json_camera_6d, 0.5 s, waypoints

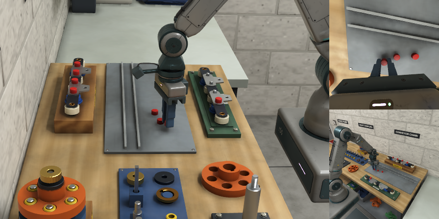R 9 29 1453, -5 89 44, -34 -43 84, 18. Base. Camera 698, 5 -89 -44
{"arm": {"position": [0.009, 0.029, 1.453], "rotation": [-0.941, 0.110, -0.321, -0.336, -0.433, 0.836], "gripper": 0.018}, "base": [0.000, 0.000, 0.000]}

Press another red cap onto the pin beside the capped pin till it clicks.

{"arm": {"position": [0.102, -0.058, 1.546], "rotation": [-0.988, 0.022, -0.150, -0.144, -0.450, 0.881], "gripper": 0.000}, "base": [0.000, 0.000, 0.000]}
